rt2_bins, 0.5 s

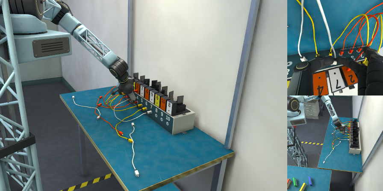R 708 42 915, 53 12 -84, 28 91 30, 6, tips 0 -16 159, 30 94 177, 0 13 161, -30 94 176. Camera -370 -868 1493, 74 56 -37, 61 -79 4

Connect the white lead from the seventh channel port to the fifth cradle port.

0 151 119 143 128 127 127 255 128 128 128 128 128 128 128 128 128 128 128 128
